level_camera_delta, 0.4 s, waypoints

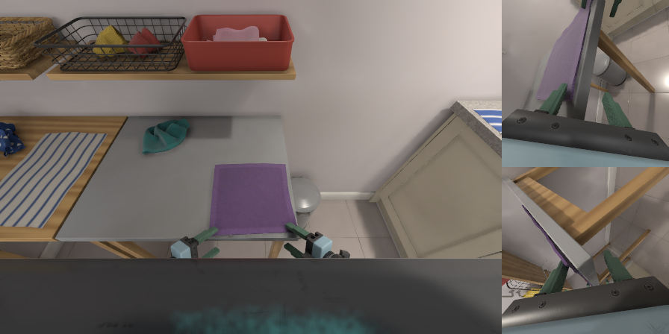R 118 598 195, -61 42 67, 0 84 -54, 66. L -111 597 182, 61 43 66, 1 84 -54, 66. Base. Head 0 52. Camera 581, 0 79 62, 100 0 0

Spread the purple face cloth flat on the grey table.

R494501469500500499499 L495501478500500500499 B500500500 E500500
